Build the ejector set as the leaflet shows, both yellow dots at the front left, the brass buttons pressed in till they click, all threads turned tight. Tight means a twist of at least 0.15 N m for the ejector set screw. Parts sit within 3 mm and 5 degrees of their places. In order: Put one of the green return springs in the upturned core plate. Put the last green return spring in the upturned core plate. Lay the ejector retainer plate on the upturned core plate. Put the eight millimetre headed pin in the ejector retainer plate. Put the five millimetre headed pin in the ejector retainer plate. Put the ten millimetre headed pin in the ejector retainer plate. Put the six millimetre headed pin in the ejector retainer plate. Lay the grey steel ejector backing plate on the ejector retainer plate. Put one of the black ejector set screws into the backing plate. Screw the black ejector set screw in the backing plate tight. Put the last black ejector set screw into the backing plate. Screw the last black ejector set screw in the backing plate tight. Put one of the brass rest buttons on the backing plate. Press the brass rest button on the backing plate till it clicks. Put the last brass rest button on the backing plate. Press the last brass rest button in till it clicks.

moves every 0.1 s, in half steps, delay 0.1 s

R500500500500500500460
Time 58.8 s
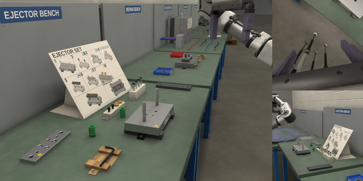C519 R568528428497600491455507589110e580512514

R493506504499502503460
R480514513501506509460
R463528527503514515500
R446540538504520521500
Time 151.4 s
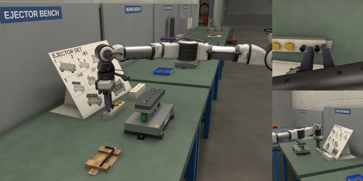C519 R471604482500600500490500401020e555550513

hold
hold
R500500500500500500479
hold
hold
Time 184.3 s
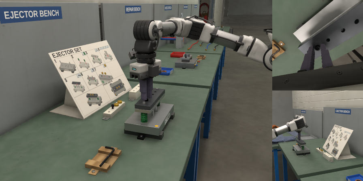C519 R509581448500600500562500579017e562528522

R500500500497380499500
R500500500497380499500
R498500501498380501500
R500500500498380501500
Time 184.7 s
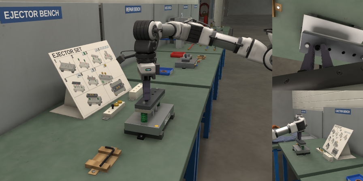C519 R509581448500600500479500598017e561532522

R500500500498380501500
R500500500500380500500
R500500500499380498500
R500500500497382499500
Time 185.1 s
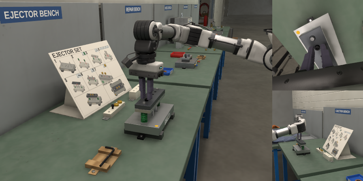C519 R509581448500600500417500556017e560535522

R500502500498382501500
R500500500498380501500
R500500500500380500500
R500500500500380500500
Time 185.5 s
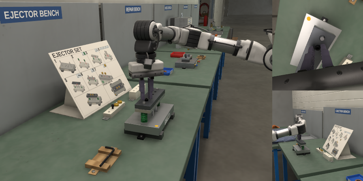C519 R509581448500600500404500473017e560538522

R502502499497384499500e500494500
R500506500497406499500
R500510500500434500500
R500510500500466500500
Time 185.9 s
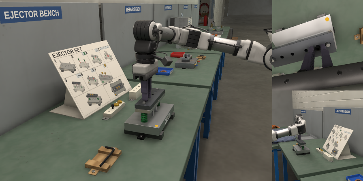C519 R509582448500600500463500407017e560538522

hold
hold
R500498500500500500500
hold
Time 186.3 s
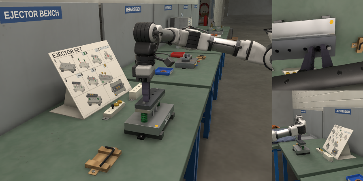C519 R509583448500600500478500403017e559539522

R500500500500500500483
hold
hold
hold
R500500500500504500500
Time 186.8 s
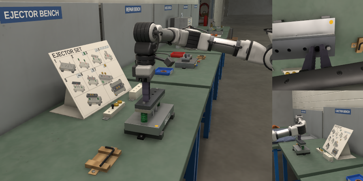C519 R509583448500600500478500403012e559539522

R500500500500518500500
R500500500502538499500
R501500502502566499500
R501500502502588499500
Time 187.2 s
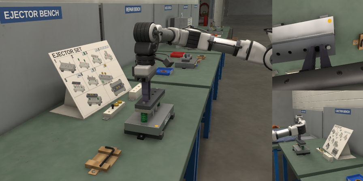C519 R509583448500600500464500407012e559538522

R500500500503596501500
R500500500503598501500
R500500500503600501500
R500500500500600500500
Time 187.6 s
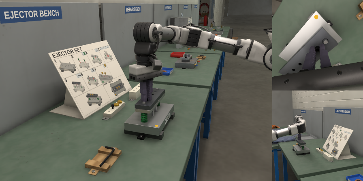C519 R509583448500600500414500449012e560536522

R500500500502600499500
R500500500502596499500
R500500500502578499500
R500500500501558502500
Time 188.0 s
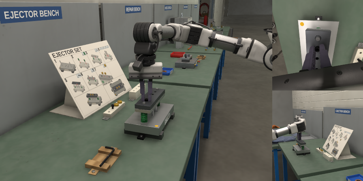C519 R509583448501600500402501519012e561533522

R500500500501546502500
R500500500500542500500
R500500500500542500500
R500500500500542500500
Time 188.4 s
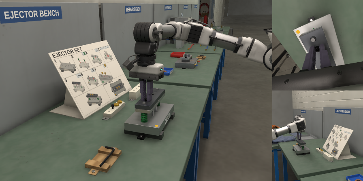C519 R509583448500600500414500550012e561531522

R500500500502542499500
R500500500502542499500
R500500500500544500500
R500500500500544500500
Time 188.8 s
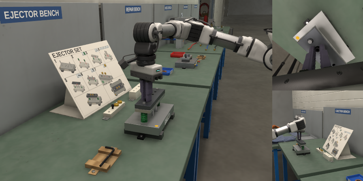C519 R509583448501600500436500577012e561530522

R500500500500542500500
R500500500500540500500
R500500500500532500500
R500500500502522499500
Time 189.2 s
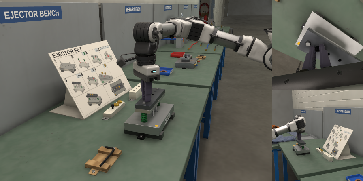C519 R509583448500600500463500593011e562528522

R500500500502516499500
R500500500500514500500
R500500500500514500500
R500500500500514500500
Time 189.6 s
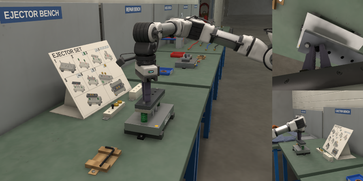C519 R509583448501600500475500597011e562527521

R500500500500516500500
R500500500500516500500
R500500500500500500500
hold
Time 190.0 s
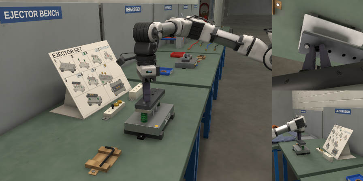C519 R509583448501600500486500599012e562527521

hold
hold
hold
R500500500500504500500
R500500500500524500500
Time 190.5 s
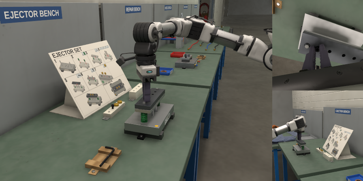C519 R509583448501600500483500599011e562527521

R500500500500548500500
R500500500502560499500
R500500500502558499500
R500500500500538500500
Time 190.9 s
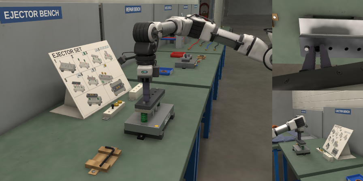C519 R509583448501600500511500599012e563525521

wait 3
R500500500500500500510
R500500500500500500509
hold
hold
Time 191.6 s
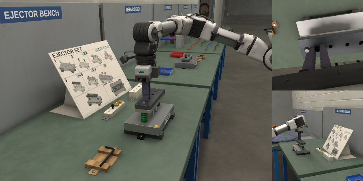C519 R509583448501600500527500596012e563525521

hold
hold
R500492500500498500500
R498478501500494500500
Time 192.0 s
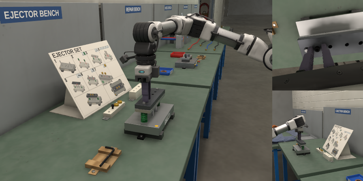C519 R509583449501600500527500596021e563524521

R493472507500482500500
R487482516500464500500
R480494525500446500500
R475502531498434501500
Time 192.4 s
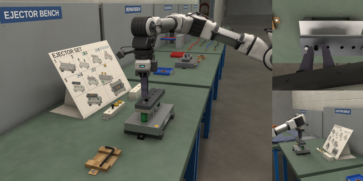C519 R507578450501600500514500599021e563524521

R471504533498426501500
R471506533498422501500
R471506533498422501500
R473506535498422501500
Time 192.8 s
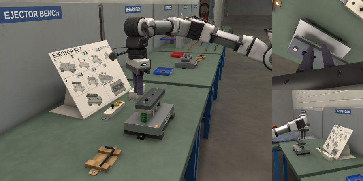C519 R501579458501600500456500590021e563528523

R473506535500422500500
R473506535500422500500
R470508534498422501500
R470510534498420501500
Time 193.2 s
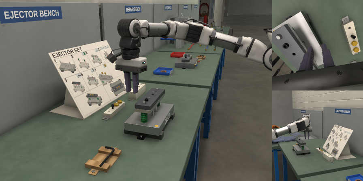C519 R495580465501600500415501552021e562531525

R473512535498420501500
R471514533498422501500
R471518533498422501500
R471518533498422501500
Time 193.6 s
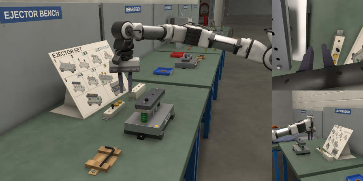C519 R490583471501600500400501504021e561535525

R473518535500422500500
R473520535501420502500
R471522533499420503500
R471522533498422501500
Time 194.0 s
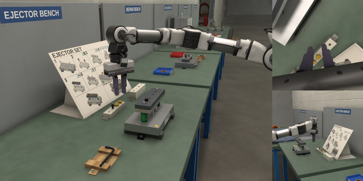C519 R484587479501600500414501449021e561539525

R471522533498422501500
R473522532498424501500
R475520531498430501500
R477520527501440502500
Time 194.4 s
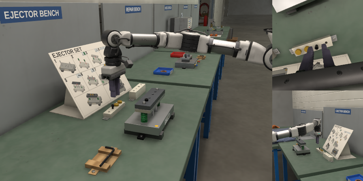C519 R478591486500600500455500411021e559542524

R483520518501456502500
R490524511500472500500
R496520505500486500500
R498510501
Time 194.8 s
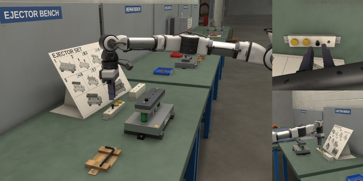C519 R474597490501600500488500401021e558545522

hold
hold
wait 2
R500516500
R502530499
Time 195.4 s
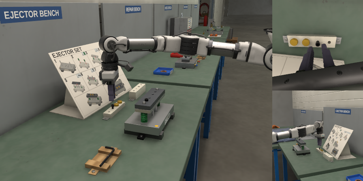C519 R474597490500600500489500401021e558545522

R502538499
R500530500
R500518500
hold
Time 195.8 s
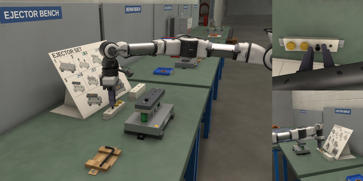C519 R474604490500600500489500401021e558548523

hold
hold
hold
R500500500500500500479
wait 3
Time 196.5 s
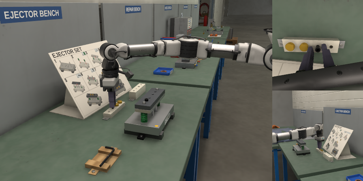C519 R474605490500600500489500401021e558549523

hold
hold
R500492500
R500478500
R507460496
